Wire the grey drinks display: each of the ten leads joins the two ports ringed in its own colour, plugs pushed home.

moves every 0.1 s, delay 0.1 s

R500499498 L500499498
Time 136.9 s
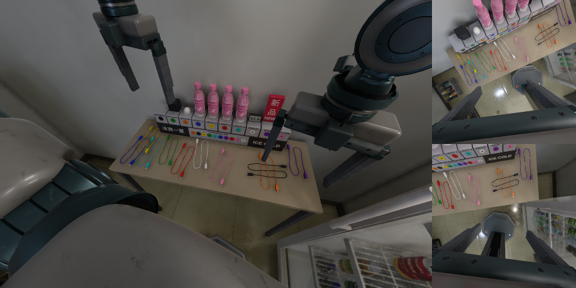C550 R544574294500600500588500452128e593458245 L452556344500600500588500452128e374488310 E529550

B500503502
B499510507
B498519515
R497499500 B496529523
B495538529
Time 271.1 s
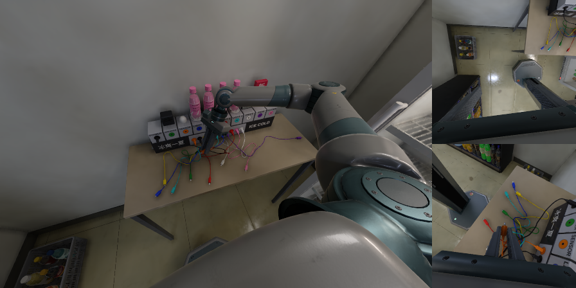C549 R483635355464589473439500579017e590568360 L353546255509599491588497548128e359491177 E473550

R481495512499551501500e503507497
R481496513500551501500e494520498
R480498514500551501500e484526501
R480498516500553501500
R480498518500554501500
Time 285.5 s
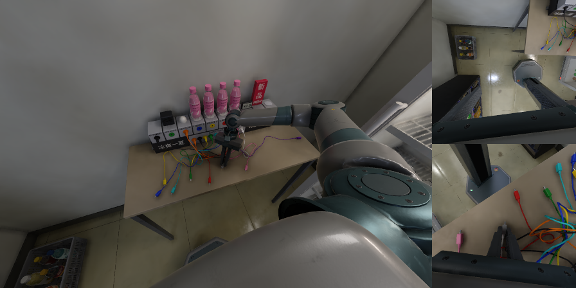C549 R508666356486595471410500544012e597581354 L353546255509599491588497548128e359491177 E473550

R516442508500520500500
R526440514500534500500
R535446519500546500500
R540456524499553501500
R542465526499556501500
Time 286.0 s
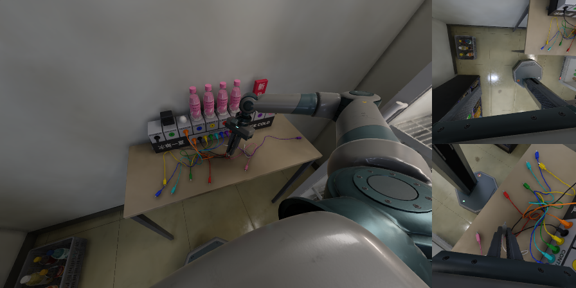C549 R517644361476595480436500576012e611569349 L353546255509599491588497548128e359491177 E473550

R541472529499557501500
R541477532500558500500
R540481536500558500500
R540486539500558500500
R539491543500558500500
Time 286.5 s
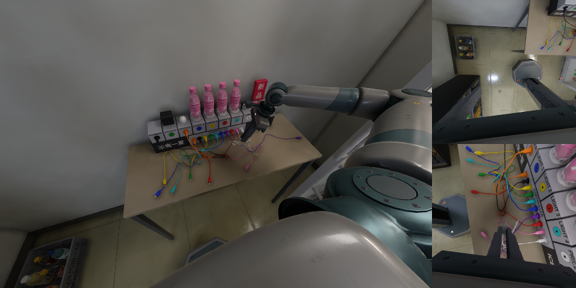C549 R532634373467594501504500600012e629560334 L353546255509599491588497548128e359491178 E473550

R538495547500558500500e507491493
R537499552500558500500e499497501
R534501555500557500500e491503510
R525507557500550499500e482509520
R514511557501540499500
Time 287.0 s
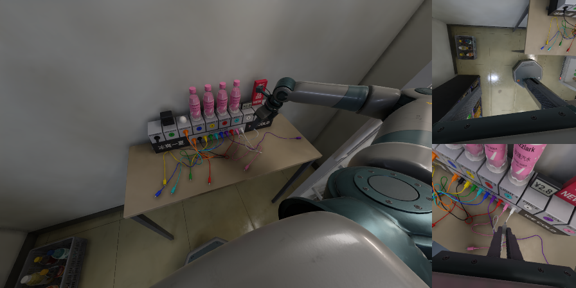C549 R548633396480595525581501559012e632558331 L353546255508599491588497548128e359491178 E473550

R503512548501526499500
R498511535501515500500
R496507520501507500500
R497504510
hold
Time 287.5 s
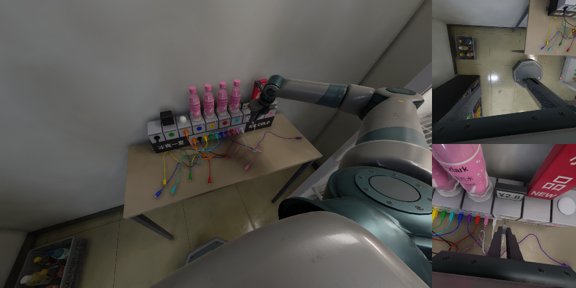C550 R550637411489595530595500532012e624562339 L353546255508599491588497548128e359491177 E473550

hold
hold
hold
hold
R499499500
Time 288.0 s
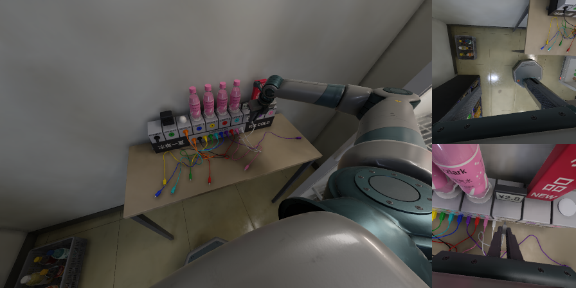C549 R549638413490595531595500531012e623562340 L353546255508599491588497548128e359491177 E473550

R498499502
R498498503
R498498505
R498499507
R497499509
R496499510
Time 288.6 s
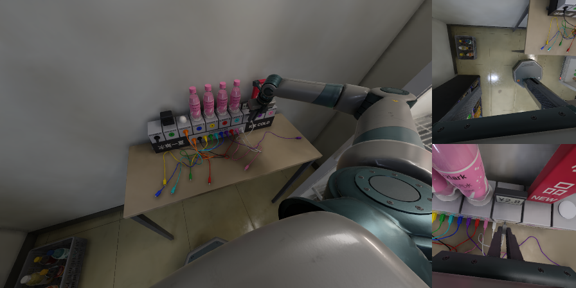C549 R548638415490595531595500531012e622563341 L353546255508599491588497548128e359491177 E473550

R496499512
R496499512
R497499510
R497499509
hold
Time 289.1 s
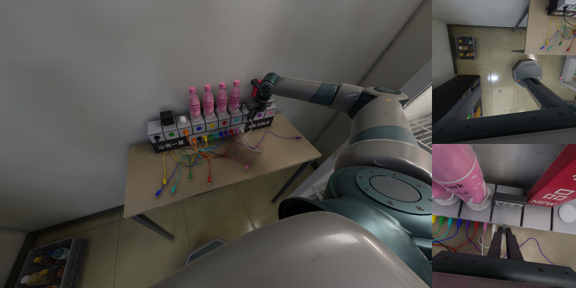C549 R547638418490595529595500531012e619564345 L353546256508599491588497548128e359491179 E473550

hold
R500499503
R501499499
R501499498
R501499498
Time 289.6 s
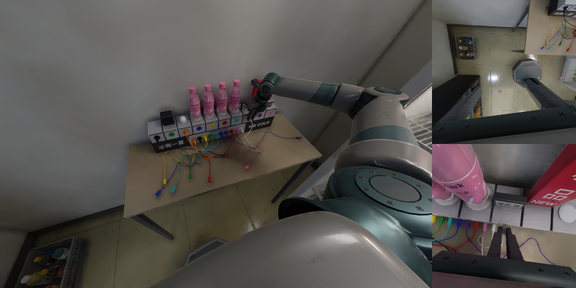C549 R547638417490595530595500531012e619564344 L353546256509599491588497548128e359491179 E473550

hold
hold
hold
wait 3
R501499497
hold
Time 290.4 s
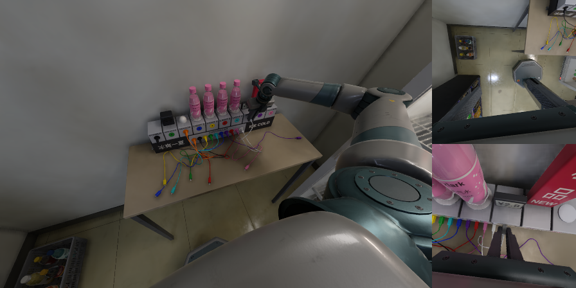C549 R548638416489595531595500532012e621563342 L353546255508599491588497548128e359491177 E473550

hold
hold
R501498497500500500515
hold
hold
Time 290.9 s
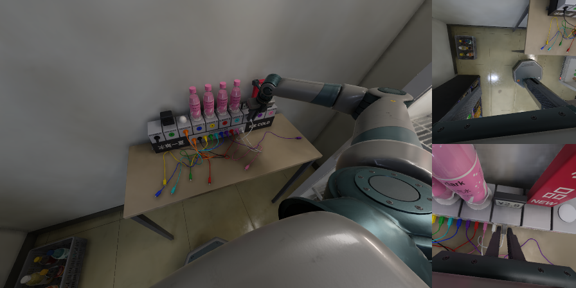C549 R548638416489594531595500532027e621563342 L353546255508599491588497548128e359491177 E473550

hold
R501495497
R503486492
R511477481500503500500
R522471466500507500500
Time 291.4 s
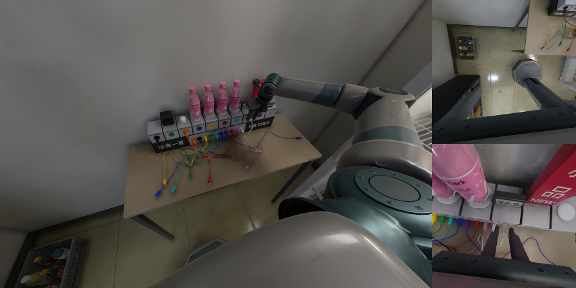C549 R548637416489594531595500532027e622563341 L353546255509599491588497548128e359491177 E473550

R538475458500515500500
R553485457499524500500
R564496464499533500500
R572504473499540500500
R576509482499544500500
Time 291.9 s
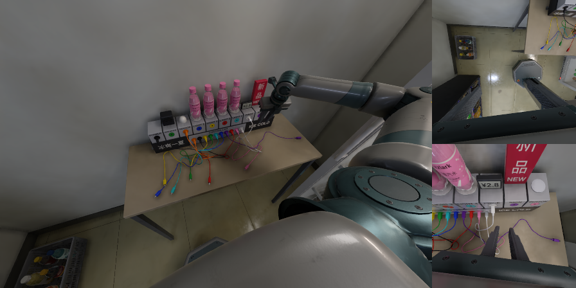C549 R561628403495594533599500513027e634556329 L353546255509599491588497548128e359491178 E473550

R579511489500547500500
R580512496500548499500
R579514502500549499500
R577516509500550499500
R574519514500550500500
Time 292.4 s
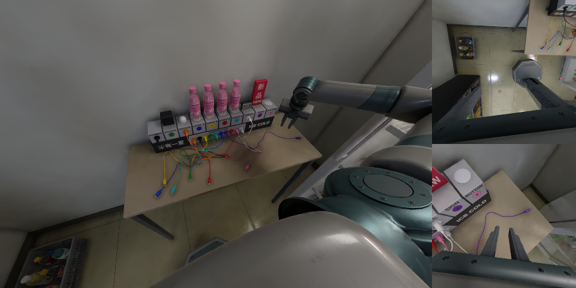C549 R596633398517595527584500445027e642552319 L353546255509599491588497548128e359491178 E473550

R569524518500547500500
R563532520500544500500
R552538517500536499500e484515523
R536541512500525499500
R521536507501514499500
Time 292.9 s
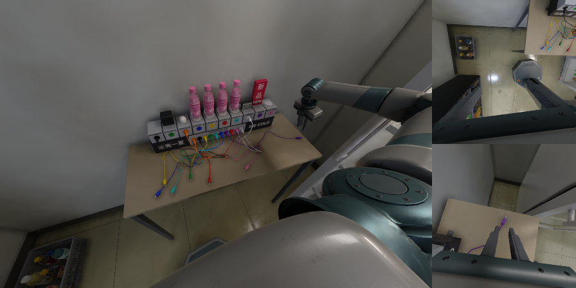C549 R623645405530595510533500406027e638556324 L353546255508599491588497548128e359491178 E473550

R510529503501507499500
R505519500
R502511500
hold
hold
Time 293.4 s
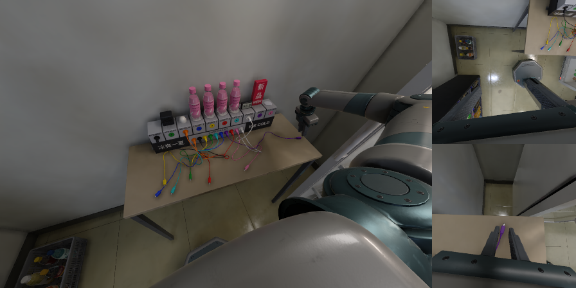C549 R629656407532595506520500402027e634560328 L353546255508599491588497548128e359491177 E473550

hold
R500499499500501500500
hold
hold
R499503499500503500500
R499509500500507500500
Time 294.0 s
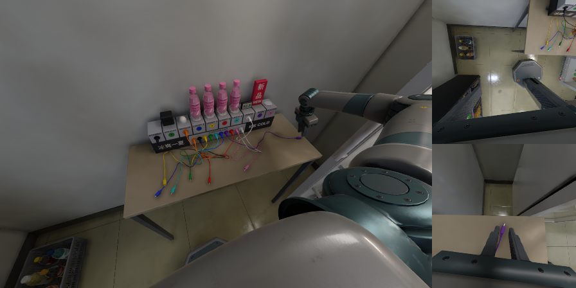C549 R629657407532595506519500402027e634560329 L353546255508599491588497548128e359491178 E473550

R499518501500509500500
R498524501500510500500
R499523501
R500518499
R500511499501501500500
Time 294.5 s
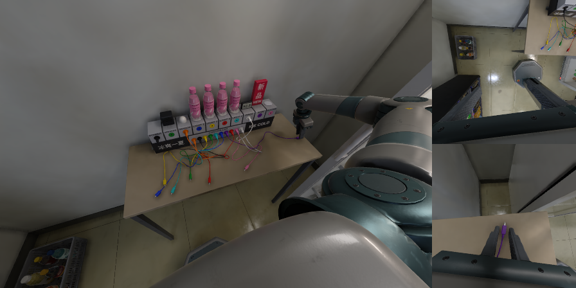C549 R629664408532595502508499400027e630564332 L353546255508599491588497548128e359491178 E473550

hold
hold
hold
hold
R499499499500500500473
